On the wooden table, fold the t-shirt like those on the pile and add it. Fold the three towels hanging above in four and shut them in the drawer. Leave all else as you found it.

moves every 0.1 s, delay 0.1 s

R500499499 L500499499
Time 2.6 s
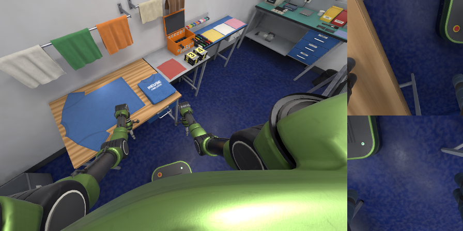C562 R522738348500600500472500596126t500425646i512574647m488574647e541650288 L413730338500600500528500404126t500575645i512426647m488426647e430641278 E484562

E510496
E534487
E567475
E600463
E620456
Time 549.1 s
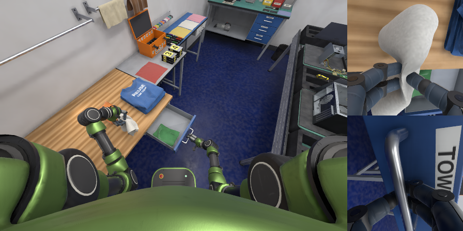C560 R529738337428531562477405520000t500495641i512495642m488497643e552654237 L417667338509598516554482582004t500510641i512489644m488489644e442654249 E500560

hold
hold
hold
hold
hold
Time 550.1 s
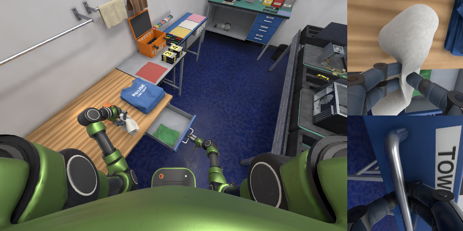C560 R529738337428531562477405520000t500495641i512495642m488497643e552654237 L416667338509598516554482582004t500510641i512489644m488489644e442654249 E500560

hold
hold
hold
hold
L507499498
L516499497
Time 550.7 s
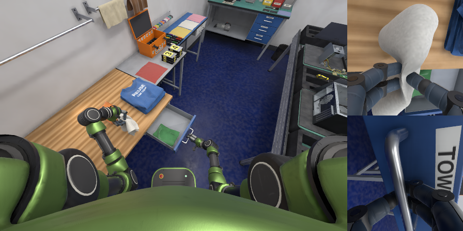C560 R529738337428531562477405520000t500495641i512495642m488497643e552654237 L416667338509598516554482582004t500510641i512489644m488489644e442654249 E500560

L528499495
L538499494500499500500
L544499494
L547499494499499499500
L548499496
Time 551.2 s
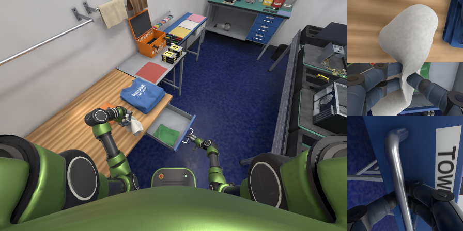C560 R529738337428531562477405520000t500495641i512495642m488497643e552654237 L427667337509598515553483583004t500510641i512489644m488489644e444655244 E500560

L548499498
L548500500
L548500501
L548500504
L548500506500499498500
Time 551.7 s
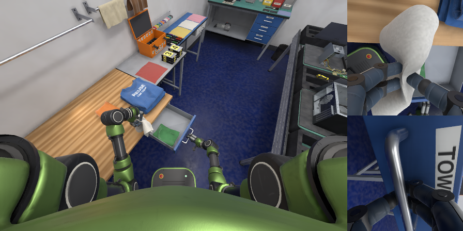C560 R529738337428531562477405520000t500495641i512495642m488497643e552654237 L445667337509599514553483583004t500510641i512489644m488489644e445654239 E500560

L547500510
L546501512
L545501515
L544502517501500499500
L544502519501500498500
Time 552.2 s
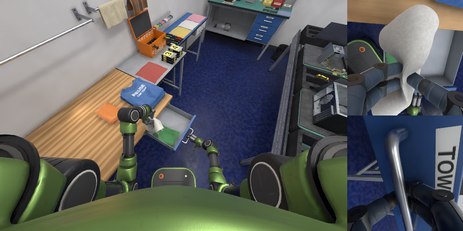C560 R529738337428531562477405520000t500495641i512495642m488497643e552654237 L463668341510599514552483584004t500510641i512489644m488489644e443654242 E500560

L543503521502499498500
L542503523
L541503524
L539504526501500498500
L538504528501500498500
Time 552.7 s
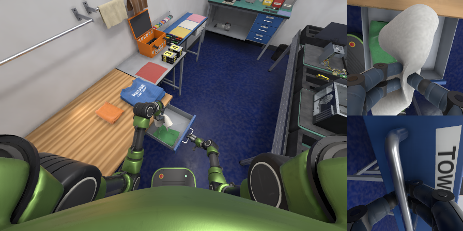C560 R529738337428531562477405520000t500495641i512495642m488497643e552654237 L479669350511598515551481584004t500510641i512489644m488489644e445654251 E500560

L535505530
L534505532501499498500
L531505534502499498500
L529505536
L527505538503500498500
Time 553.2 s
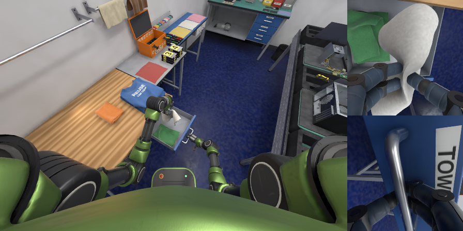C560 R529738337428531562477405520000t500495641i512495642m488497643e552654237 L493672362513598516550480584004t500510641i512489644m488489644e450653263 E500560

L526506539
L525506538503500498500
L525506538
L524506538503500498500
L524507539503500498500
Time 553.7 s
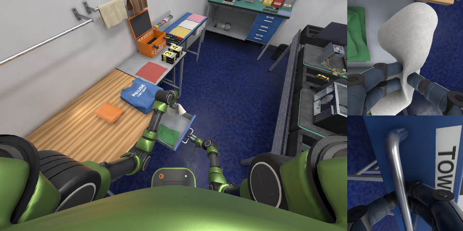C560 R529738337428531562477405520000t500495641i512495642m488497643e552654237 L503674377515597518550477583004t500510641i512489644m488489644e455649275 E500560

L524508539504500498500
L525509538
L525509538504499498500
L524509538504499498500
L524509538504500497500
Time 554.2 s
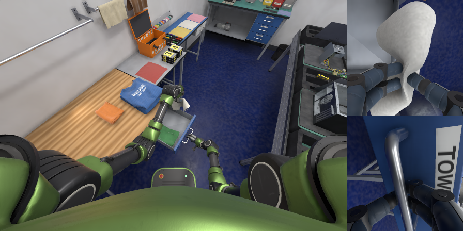C560 R529738337428531562477405520000t500495641i512495642m488497643e552654237 L512678393517596521550473583004t500510641i512489644m488489644e461643288 E500560

L523510538505500497500
L523512537505500497500
L521517534506499497500
L516525526505500497500
L510534516505500497500
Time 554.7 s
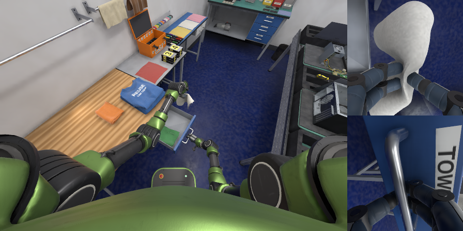C560 R529738337428531562477405520000t500495641i512495642m488497643e552654237 L521683408520595526549468581004t500510641i512489644m488489644e467634300 E500560

L504541507
L501544502
L500540500502499499500
L500531499
L499520498
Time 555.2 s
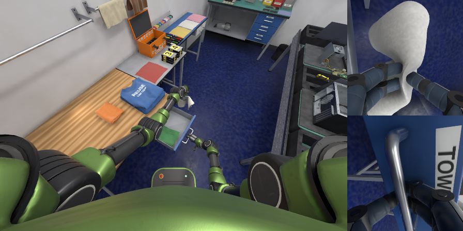C560 R529738337428531562477405520000t500495641i512495642m488497643e552654237 L524698413522593530548463580004t500510641i512489644m488489644e470628306 E500560

hold
hold
hold
hold
hold
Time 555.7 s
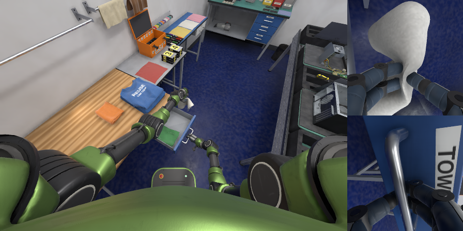C560 R529738337428531562477405520000t500495641i512495642m488497643e552654237 L524703413522593530547463580004t500510641i512489644m488489644e471625308 E500560

hold
hold
L499497498
hold
hold
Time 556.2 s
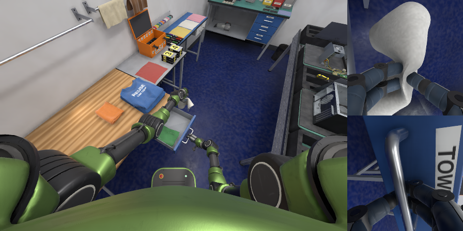C560 R529738337428531562477405520000t500495641i512495642m488497643e552654237 L524703413522593531547462580004t500510641i512489644m488489644e471625308 E500560

hold
hold
L500498498
hold
hold
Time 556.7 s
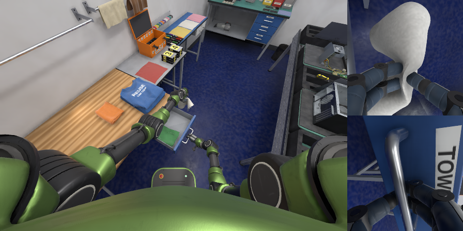C560 R529738337428531562477405520000t500495641i512495642m488497643e552654237 L524703413522593530547463580004t500510641i512489644m488489644e471626308 E500560

hold
hold
hold
hold
hold
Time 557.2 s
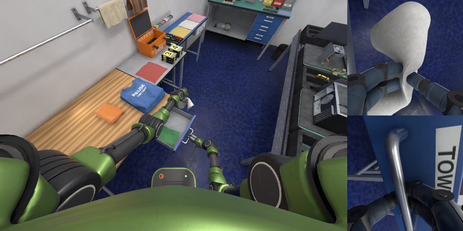C560 R529738337428531562477405520000t500495641i512495642m488497643e552654237 L524703413522593530547463580004t500510641i512489644m488489644e471625308 E500560

hold
L499502497
L498506496
L497512494
L496516493
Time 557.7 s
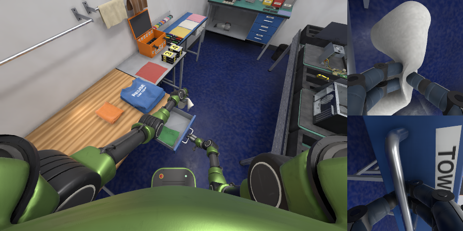C560 R529738337428531562477405520000t500495641i512495642m488497643e552654237 L524704412522593530547463580004t500510641i512489644m488489644e471625308 E500560

L495519490
L493520488
L492519486
L490517484500500500500
L489514482
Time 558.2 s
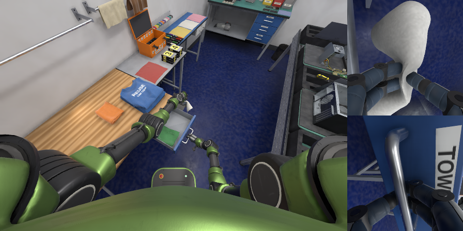C560 R529738337428531562477405520000t500495641i512495642m488497643e552654237 L522711409522593530547462580004t500510641i512489644m488489644e471625308 E500560

L488510480499500501500
L487508478498500501500
L487506477
L486505476498500501500
L486504476498500501500
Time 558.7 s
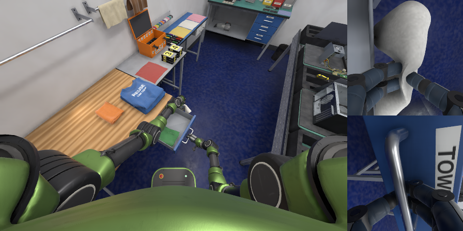C560 R529738337428531562477405520000t500495641i512495642m488497643e552654237 L518716403521593529548464580004t500510641i512489644m488489644e467633300 E500560

L486504477498500502500
L487504477498500502500
L487504478497500502500
L487503477
L487504477497500501500
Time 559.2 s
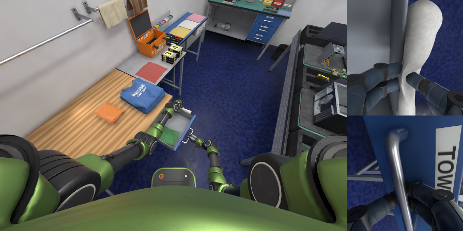C560 R529738337428531562477405520000t500495641i512495642m488497643e552654237 L513718394519595526549468581004t500510641i512489644m488489644e462641290 E500560

L487506477497500502500
L487508478497500502500
L488510479497500502500
L488511480
L489512480498500501500
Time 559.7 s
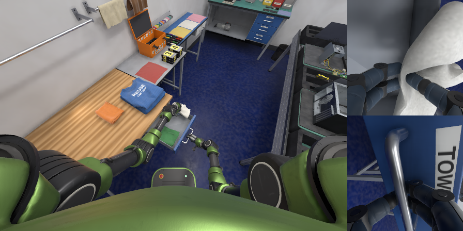C560 R529738337428531562477405520000t500495641i512495642m488497643e552654237 L508721386517596523550472582003t500509641i512489644m488489644e459646283 E500560

L489513481498500501500
L489513481497500501500
L489513481497499502500m500521490
L489513481497499502500
L489513482497500502500
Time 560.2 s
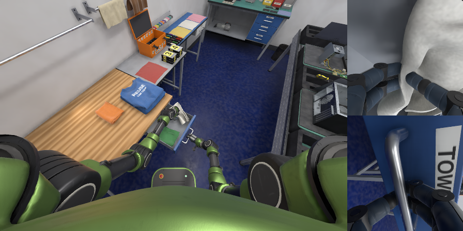C560 R529738337428531562477405520000t500495641i512495642m488497643e552654237 L504726379516597519550475583003t500509641i512489644m488489644e456648277 E500560

L489514482496500502500
L489515482496500503500
L489514482496500503500
L489515482496500503500
L490514482496500502500
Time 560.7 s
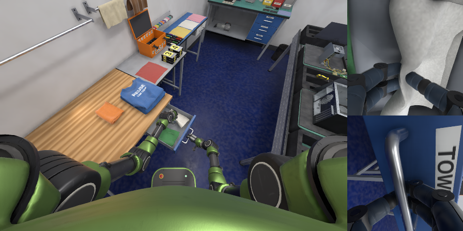C560 R529738337428531562477405520000t500495641i512495642m488497643e552654237 L500732372513598515550481584003t500509641i512489645m488489644e454650274 E500560

L491513485497500502500
L493510488
L495506492499500501500
hold
hold
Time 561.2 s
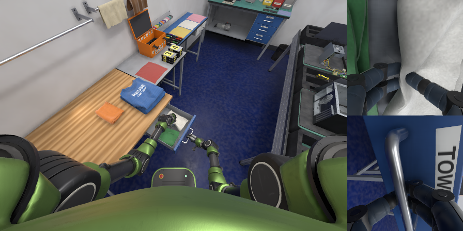C560 R529738337428531562477405520000t500495641i512495642m488497643e552654237 L497737367510599511551485585003t500509641i512488645m488489644e453650271 E500560

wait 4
L500500499
hold
L501500500
hold
hold
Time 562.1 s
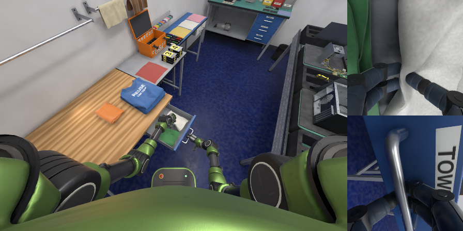C560 R529738337428531562477405520000t500495641i512495642m488497643e552654237 L496737367510599510551486585003t500509641i512488645m488489644e453650271 E500560

L500499499
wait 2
L499501499t500479489i500519491m500519492
L499502498t500492497i500508497m500508497
L499503498t500508503i500495501m500495501
L499502497t500512504i500492502m500491502
L498501496t500517504i500487501m500487501
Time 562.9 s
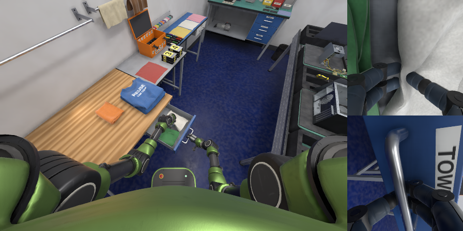C560 R529738337428531562477405520000t500495641i512495642m488497643e552654237 L496738367510599511551486585007t500511642i512487646m488487645e453650272 E500560

L498499496i500492501m500492501
L498496496t500509501i500492500m500492500
L499493497t500503500i500496500m500496500
L499488498t500503500i500495500m500495500
L499482498t500503500i500496500
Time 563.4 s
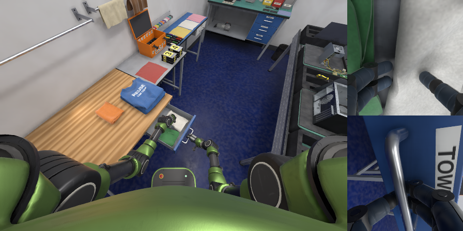C560 R529738337428531562477405520000t500495641i512495642m488497643e552654237 L496738365510599510551486585037t500528646i512474647m488474647e453651270 E500560

L499475498m500497500
L499469497
L498462497
L497456498
L494452497
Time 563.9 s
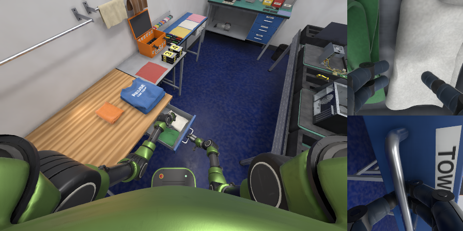C560 R529738337428531562477405520000t500495641i512495642m488497643e552654237 L495729365510599511551486585044t500531646i512470647m488470647e451652266 E500560

L492450496
L489450494
L487454492
L489466493
hold
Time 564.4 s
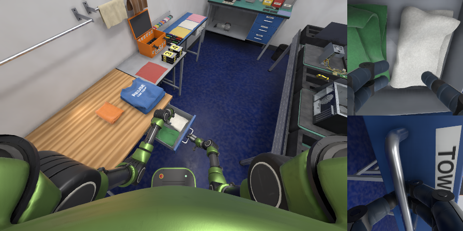C560 R529738337428531562477405520000t500495641i512495642m488497643e552654237 L492710364510599511551485585044t500531646i512470647m488470647e449653261 E500560

hold
hold
hold
hold
L500501495499500500500
L501504489t500499500i500501500m500501500
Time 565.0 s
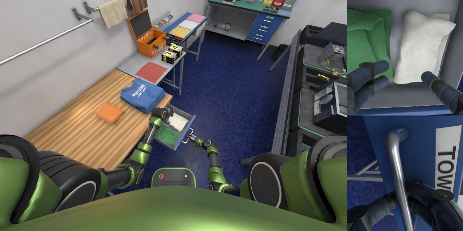C560 R529738337428531562477405520000t500495641i512495642m488497643e552654237 L491706363510599510551486585044t500531646i512470647m488470647e448653260 E500560

L502508482498500501500
L503511476497500501500
L504513472497500501500t500499500i500501500m500501500
L504515470496500501500
L504517471496500502500t500494498i500504499m500504499
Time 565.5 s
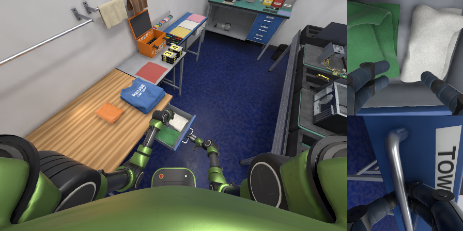C560 R529738337428531562477405520000t500495641i512495642m488497643e552654237 L491709356509599508551489585042t500530646i512471647m488471647e447654256 E500560

L504519472495500502500t500498500i500502500m500503500
L504521474496500502500t500493498i500505499m500505499
L504524475496500502500t500500501i500501500m500501500
L503526477t500495499i500504499m500503499
L503526481498500501500t500501501i500500501m500499501
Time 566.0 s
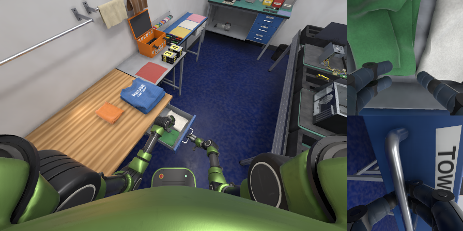C560 R529738337428531562477405520000t500495641i512495642m488497643e552654237 L493716346507600502551495586032t500524645i512475646m488475646e446654251 E500560

L503524485498500501500m500500501
L502520489t500503501
L501513494
Lt500501500
hold
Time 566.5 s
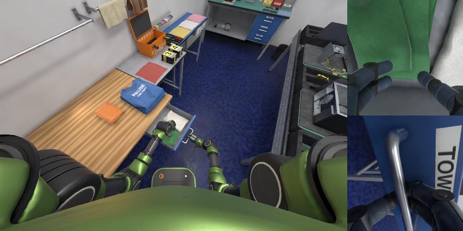C560 R529738337428531562477405520000t500495641i512495642m488497643e552654237 L494725341505600499551498586034t500526646i512475647m488475647e445654249 E500560

hold
hold
L501508500
L501516501
L501523500
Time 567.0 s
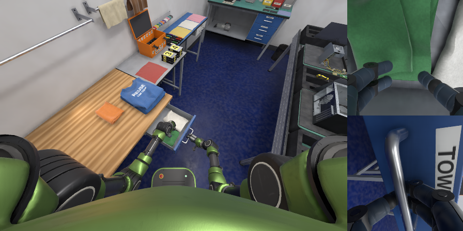C560 R529738337428531562477405520000t500495641i512495642m488497643e552654237 L494727341505600499551498586034t500526646i512475647m488475647e445654249 E500560

L500524500
L500522499
L500519500
L500514499
L500511499
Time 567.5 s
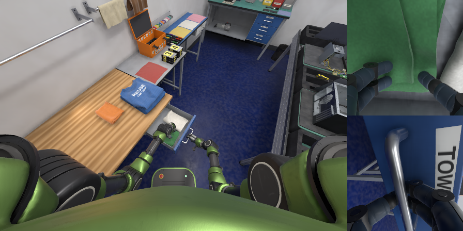C560 R529738337428531562477405520000t500495641i512495642m488497643e552654237 L494736341505600499551498586034t500526646i512475647m488475647e446654252 E500560

L500507499
L500504499t500499500i500502500m500501500
L500502498t500494499i500505499m500504499
L499500497t500496500i500504500m500504500
L499500497t500493498i500506498m500506499
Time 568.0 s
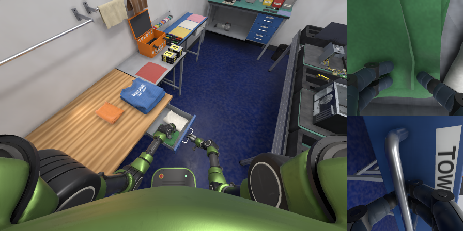C560 R529738337428531562477405520000t500495641i512495642m488497643e552654237 L494738341505600499551498586029t500523645i512477647m488477646e447654253 E500560

L498500497t500485495i500513496m500512497
L498500496t500497499i500503499m500502499
Lt500488496i500510497m500510497
L498499496t500480490i500517493m500517493
Lt500475486i500521491m500521491
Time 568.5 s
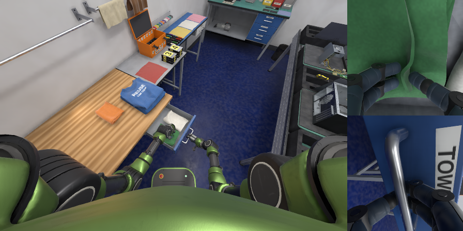C560 R529738337428531562477405520000t500495641i512495642m488497643e552654237 L494738340505600499551498586005t500510641i512488644m488487644e446654252 E500560

L498499496t500480489i500518493m500518493
Lm500517493
L498499496t500481489i500517492m500518492
Lt500480488i500517491m500519491
L498500496t500479488i500518491
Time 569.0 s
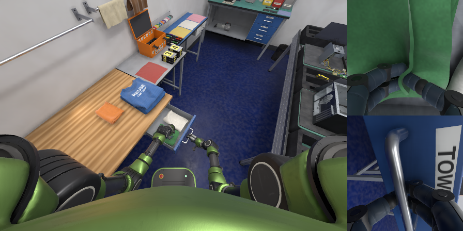C560 R529738337428531562477405520000t500495641i512495642m488497643e552654237 L493738339505600499551498586000t500505640i512494643m488492643e446654251 E500560

hold
L499501497t500479487m500519491
hold
Li500519490
Lt500479487m500520490
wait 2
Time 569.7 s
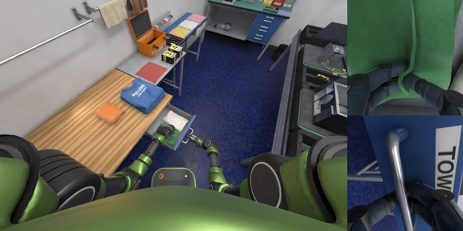C560 R529738337428531562477405520000t500495641i512495642m488497643e552654237 L493739338505600499551498586000t500505640i512494643m488493644e445654250 E500560

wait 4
L500496499500501500500
L502493499500502500500
L505492500500505500500
L508492500500507500500
L512494501500509500500
L515496502500509500500
